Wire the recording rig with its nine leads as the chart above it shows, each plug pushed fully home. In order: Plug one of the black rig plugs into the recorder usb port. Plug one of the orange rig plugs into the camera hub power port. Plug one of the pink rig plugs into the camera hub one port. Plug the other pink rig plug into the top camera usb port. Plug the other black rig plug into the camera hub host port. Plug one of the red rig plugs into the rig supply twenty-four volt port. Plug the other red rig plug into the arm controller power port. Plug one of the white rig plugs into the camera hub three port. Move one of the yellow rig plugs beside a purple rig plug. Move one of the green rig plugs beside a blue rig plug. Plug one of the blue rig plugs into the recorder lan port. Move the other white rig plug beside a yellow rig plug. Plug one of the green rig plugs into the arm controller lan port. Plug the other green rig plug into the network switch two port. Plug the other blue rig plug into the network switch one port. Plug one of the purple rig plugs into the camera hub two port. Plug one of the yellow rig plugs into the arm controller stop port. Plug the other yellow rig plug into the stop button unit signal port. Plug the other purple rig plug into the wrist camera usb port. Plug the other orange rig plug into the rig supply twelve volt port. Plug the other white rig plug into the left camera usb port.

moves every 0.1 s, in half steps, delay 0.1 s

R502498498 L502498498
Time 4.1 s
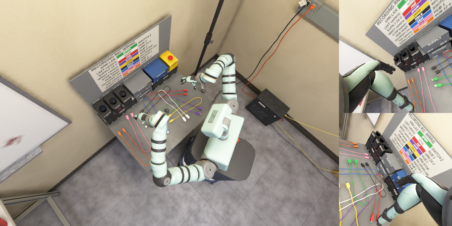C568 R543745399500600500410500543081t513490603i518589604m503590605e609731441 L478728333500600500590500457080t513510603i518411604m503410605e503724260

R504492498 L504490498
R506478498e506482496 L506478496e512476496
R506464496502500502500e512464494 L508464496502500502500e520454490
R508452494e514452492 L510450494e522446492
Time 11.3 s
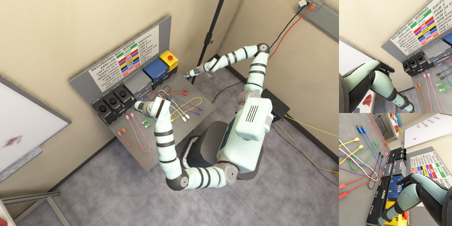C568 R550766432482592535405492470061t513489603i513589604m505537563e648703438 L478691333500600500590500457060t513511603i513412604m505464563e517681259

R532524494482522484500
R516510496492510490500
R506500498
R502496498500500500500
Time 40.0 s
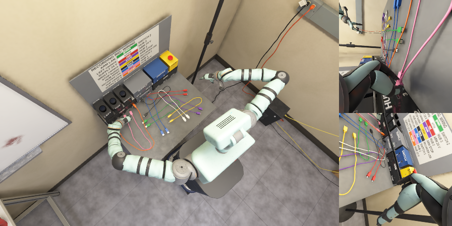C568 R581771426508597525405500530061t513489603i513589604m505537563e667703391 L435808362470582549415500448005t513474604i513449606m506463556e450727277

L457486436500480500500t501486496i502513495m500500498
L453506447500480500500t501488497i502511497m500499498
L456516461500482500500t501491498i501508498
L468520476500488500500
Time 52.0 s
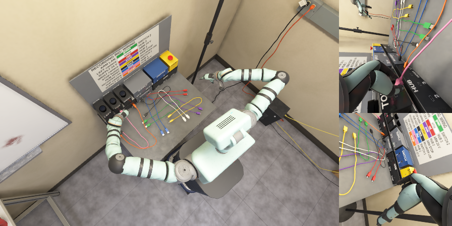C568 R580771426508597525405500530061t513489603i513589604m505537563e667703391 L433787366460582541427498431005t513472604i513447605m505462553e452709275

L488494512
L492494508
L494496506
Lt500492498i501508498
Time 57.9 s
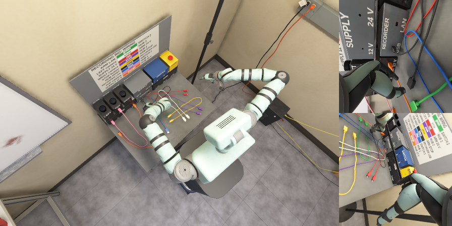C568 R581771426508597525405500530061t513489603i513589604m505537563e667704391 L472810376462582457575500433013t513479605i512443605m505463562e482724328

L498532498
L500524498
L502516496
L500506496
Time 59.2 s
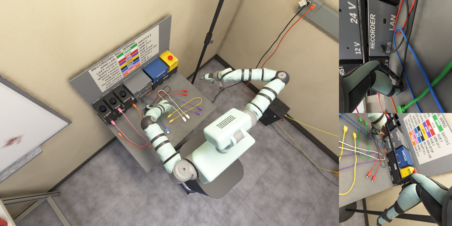C568 R581771426508597525405500530061t513489603i513589604m505537563e667704391 L472818376461582457574500433006t512474605i513447606m505463562e483731329

Lt502485494i502515494m500500497
L500496496t501490497i501509497
L500486496t501493498i501507498m500500497
L498472498500504500500m500500497
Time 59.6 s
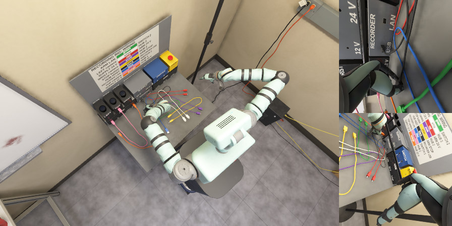C568 R581771426508597525405500530061t513489603i513589604m505537563e667704391 L472818376462582457574500433004t512472604i513448605m506463560e483731329

L494464496500516500500
L490462492500528500500m500500497
L484460490500544500500
L480462488500556500500t501492498i501508498m500500498
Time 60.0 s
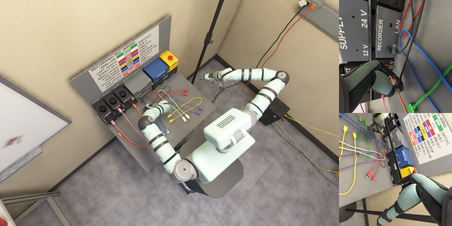C568 R581771426508597525405500530061t513489603i513589604m505537563e667704391 L471812376457582462566500425005t512473604i513447605m506463557e479724326

L476466486500562502500t501490497i502510497m500500498e449462447
L474472486498564502500t501489496i502512496m500500498e451464441
L468480486498564500500t501487496i502513496e451474435
L462488484500564500500t501486495i502515495e449484425
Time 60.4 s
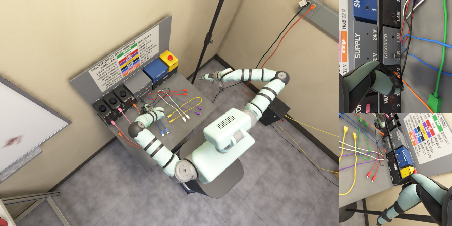C568 R581771426508597525405500530061t513489603i513589604m505537563e667704391 L465805375443581485526500403004t512472604i513448605m506463554e468715314

L460496482500564500500t502484494i503516494e453492423
L460502482500564500500e459500424
L462506484502564500500e463512426
L464510486502564500500
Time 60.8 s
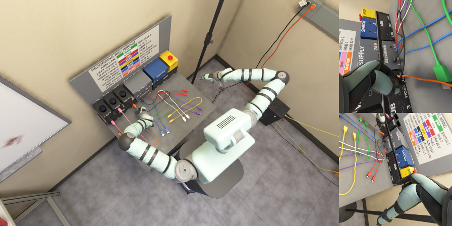C568 R581771426508597525405500530061t513489603i513589604m505537563e667703391 L458804373442581513478500403004t512472604i514448605m506463553e458712298

L466516486500562500500
L468518488500558500500
L470518494500544500500
L474518498502526500500
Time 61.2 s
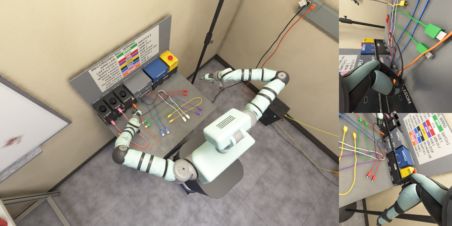C568 R581771426508597525405500530061t513489603i513589604m505537563e667704391 L451807372454580538436500423004t513471604i514448605m506463553e452721284

L484516502502512500500
L490512504
L496506504t502488496i501514495m500499499
Lt501493498i500509497
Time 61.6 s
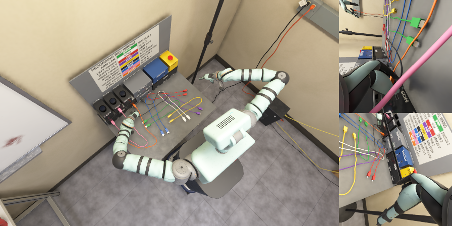C568 R580771426508597525405500530061t513489603i513589604m505537563e667704391 L447811373459580544427500432004t513471604i514448605m506463553e451730281

Lt501495499i500507498
hold
Lt500493498
L496496506504500498500
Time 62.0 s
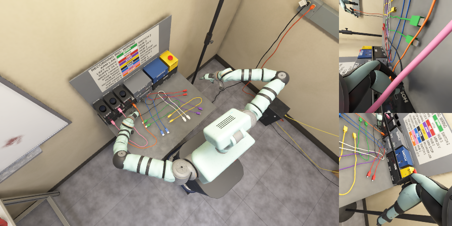C568 R581771426508597525405500530061t513489603i513589604m505537563e667704391 L447811373459580544427500431006t513473604i513448605m506462552e451731281

L488496512506500494500
L484496514506500492500
L484496514508500492500
L486496512
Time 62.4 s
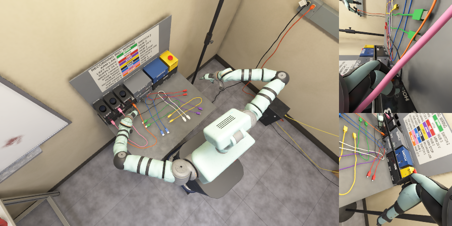C568 R581771426508597525405500530061t513489603i513589604m505537563e667704391 L445811376462580546427505431005t513473604i513448605m506462552e451735280

L488498508
L492496506
L494496504
Lt499493498i501508497
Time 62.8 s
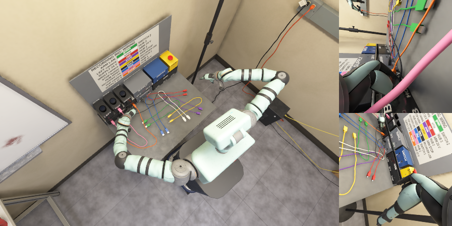C568 R581771426508597525405500530061t513489603i513589604m505537563e667704391 L442811378464580548427508432005t514472604i513447605m506462552e452738281

Lt498491498i502511497
Lt498490497i502513496
Lt498488496i502514495
Lt498486495i502517493
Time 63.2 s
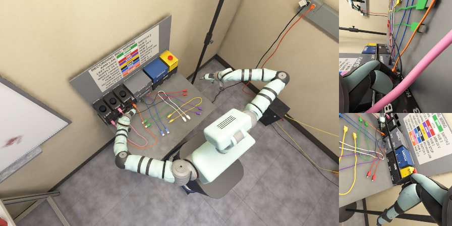C568 R581771426508597525405500530061t513489603i513589604m505537563e667704391 L442811378464580548428508432004t514472604i513447605m506462552e452739281

L502498496i503518493
L508498490t498486495
L514498482
L518496478t499490497i502512496
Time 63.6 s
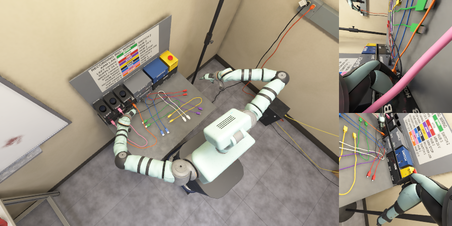C568 R581771426508597525405500530061t513489603i513589604m505537563e667704391 L443811377463580548428508431004t513472604i513448605m506462552e452738281

L516496480t499495499i501508498
L514496486t500495499
L508498492
Lt501493498
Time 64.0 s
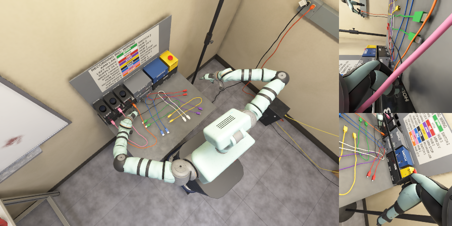C568 R581771426508597525405500530061t513489603i513589604m505537563e667704391 L446811374463580548428508431006t511473605i513448605m506462552e451737277

hold
L500496498
hold
hold
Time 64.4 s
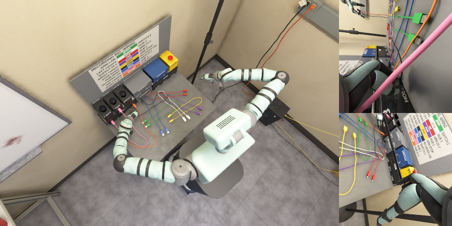C568 R581771426508597525405500530061t513489603i513589604m505537563e667704391 L446811374463580548428508432005t512473604i513448605m506462552e451737277

L502496498
L502496498
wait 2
L498498504498502502500
L494498508496502504500
L492496510496502504500
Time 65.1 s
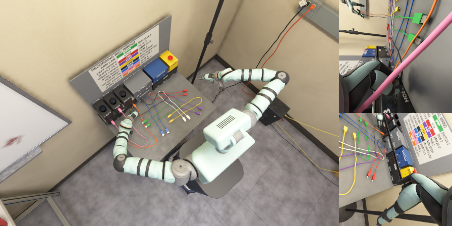C568 R581771426508597525405500530061t513489603i513589604m505537563e667704391 L446811374463580548427507432005t512473604i513448605m506462552e451736278

L492498508496502504500
L496496504498502504500
hold
hold
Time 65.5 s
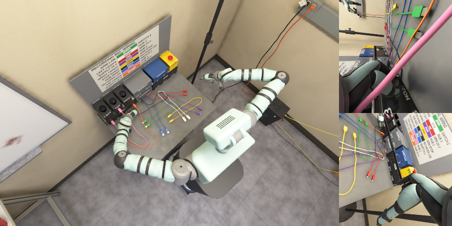C568 R581771426508597525405500530061t513489603i513589604m505537563e667704391 L444811376462580546426503433005t512473604i513448605m506462552e451735281

hold
L496498500
L492498504
L492498508
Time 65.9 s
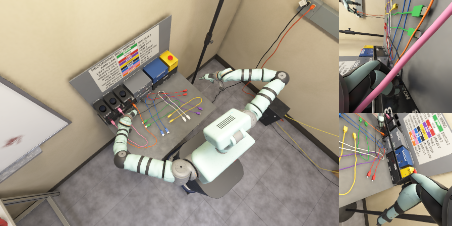C568 R581771426508597525405500530061t513489603i513589604m505537563e667704391 L444811376462580546426503433005t512473604i513448605m506462552e451735281

L492498508
L492496506
L494496504
Lt500491497i502509497
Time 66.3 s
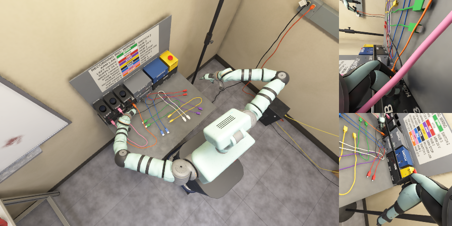C568 R581771426508597525405500530061t513489603i513589604m505537563e667704391 L442811378462580546426503433005t513473604i513448605m506462552e452736283

Lt500490497i502511496
Lt500488496i502513495
Lt500486496i502514495
Lt500481493i503519492m500501501
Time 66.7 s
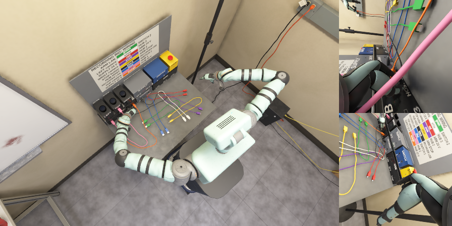C568 R581771426508597525405500530061t513489603i513589604m505537563e667704391 L442811378462580546426503433005t513473604i513448605m506462552e452736284

L494496500t502470486i505529485
L488496502t503466482i507532481
L486498504t503466481i507533480
L484498506
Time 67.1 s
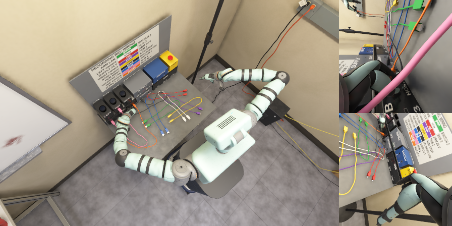C568 R581771426508597525405500530061t513489603i513589604m505537563e667704391 L441811378462580546426503433003t513471604i514448605m506463553e452736284

L482498506t503467482
L482498506
L482500508
L488500508t505466480
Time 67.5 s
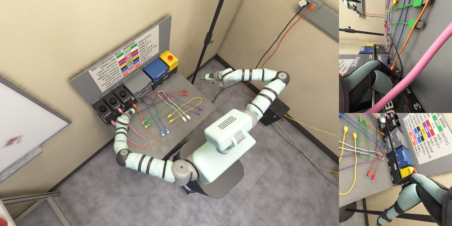C568 R581771426508597525405500530061t513489603i513589604m505537563e666704391 L440811379462580546425503433002t513471604i514448605m506463553e452737285

L496496500
L502496496
L502498496
hold
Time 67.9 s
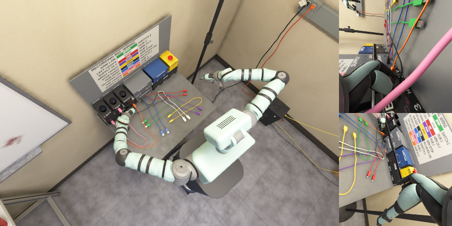C568 R580771426508597525405500530061t513489603i513589604m505537563e666704391 L440811379462580546426503433002t513471604i514448605m506463553e452737284

hold
Rt500502501i500498501 Lt503474487i504527487
Rt500508501i500492501 Lt501490497i501510497
Rt500512501i500489501 Lt500501500i500499500
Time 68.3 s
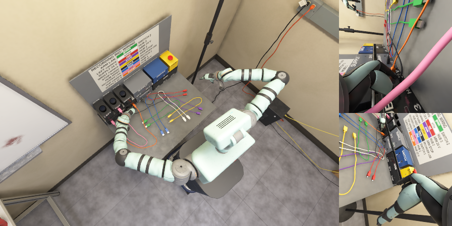C568 R581771426508597525405500530059t513490604i513588604m505537563e667704391 L440811379461580546426503433003t513471604i514448605m506463553e452737284

Rt500512501i500488501 Lt500501500
Ri500492499 Lt500502500i500499500
Rt500505499i500492499 Lt500502500i500499500
Rt500503498i500490499 Lt500504500i500497500
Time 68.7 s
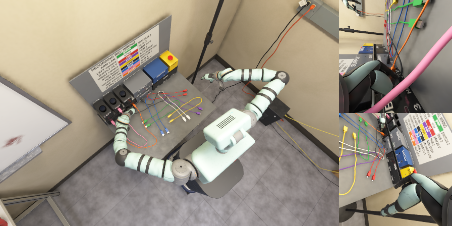C568 R581771426508597525405500530038t513504606i513573606m505537563e667704391 L440811379461580546426503433006t513473604i513445605m506463553e452737284

Rt500507499i500488500 Lt500503500
Rt500509500i500488500
Rt500511500i500490500 Lt501503500m500501503
Rt500511500i500495500 Lt500502500i499501500m500501506
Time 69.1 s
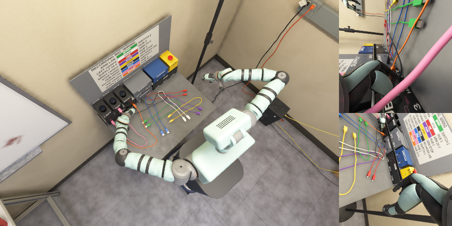C568 R581771426508597525405500530024t513512605i513559605m505537563e667704391 L440811379461580546426503433011t512476604i513442605m506463553e452737284

Rt500510500i500497500 Lt500502500m500501506
Rt500507499i500491498m500500499 Lm500500505
Rt499500500i499499500m501500500 Lm500500502
R498500498500502500500t500503499i500497499 L502494498m500500502
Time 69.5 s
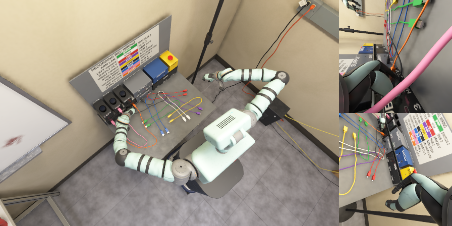C568 R581771426508597525405500530009t513522604i513551604m505537562e667704391 L440811379461580546426503433012t513478604i513443605m506464560e452737284

R482518498504514498500t501516496i502488496m500500498 L506486492
R462538500510528496500t500501500i500502500m499500500 L510478484
R444556501512540494500i499506502 L516470472496498496500m499499501
R432566501514546492500t499493502m500500501 L522462462490496490500
